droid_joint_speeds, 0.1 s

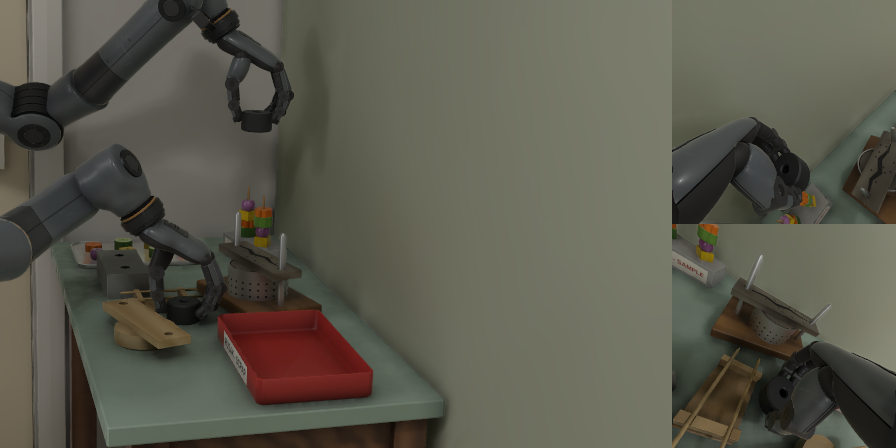R joints 43 39 -58 109 23 -82 72, 586 -60 826, -1 1 -100, 100 -5 -1, 46, tips 17 14 124, 26 78 125, 6 75 125, -15 70 121. L joints 63 23 -17 81 27 -99 29, 713 151 1078, 0 0 -100, -100 2 0, 42, tips 17 -16 124, 26 -75 125, 6 -73 125, -14 -67 121. Torso joints 585. Camera 475 -1632 1344, 20 95 -24, 98 -19 5

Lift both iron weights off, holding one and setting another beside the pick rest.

[0.06, 0.01, 0.08, 0.06, 0.09, -0.11, -0.04, 0.41, -0.002, -0.032, 0.000, 0.006, 0.027, 0.000, 0.000, 0.037, 0.000, -0.006, 0.055, 0.000, 0.00, 0.00, 0.00, 0.00, 0.00, 0.00, 0.00, 0.72, 0.000, 0.000, 0.000, 0.000, 0.000, 0.000, 0.000, 0.000, 0.000, 0.000, 0.000, 0.000, 0.001]
